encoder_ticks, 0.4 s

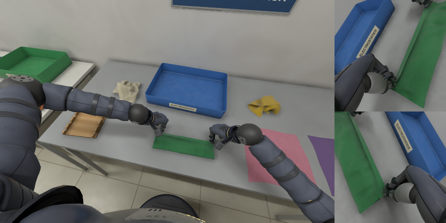R joints 17 40 -37 118 36 -72 13, 443 -157 40, -9 -6 -99, 83 55 -11, 0, tips 16 43 126, 24 52 126, 4 47 126, -13 47 122, -27 49 109. L joints 79 44 -114 114 42 -43 55, 453 108 43, -9 6 -99, -78 62 11, 0, tips 14 -41 125, 20 -51 126, 4 -50 126, -12 -47 122, -28 -49 110. Torso joints 788. Base. Head 10 52. Camera 124 13 642, 60 11 -79, 17 -98 0
2237,2500,1628,3386,2454,1223,2198,0,16,43,126,24,52,126,4,47,126,-13,47,122,-27,49,109,2952,2545,752,3345,2521,1556,2668,0,14,-41,125,20,-51,126,4,-50,126,-12,-47,122,-28,-49,110,788,0,0,2048,2162,2641

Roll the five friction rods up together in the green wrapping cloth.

2270,2477,1613,3357,2461,1164,2209,0,17,64,117,20,39,121,5,41,123,-13,47,122,-27,49,109,2967,2511,742,3313,2592,1528,2648,0,17,-61,117,20,-38,120,5,-45,122,-12,-47,122,-28,-50,110,788,0,0,2048,2163,2640
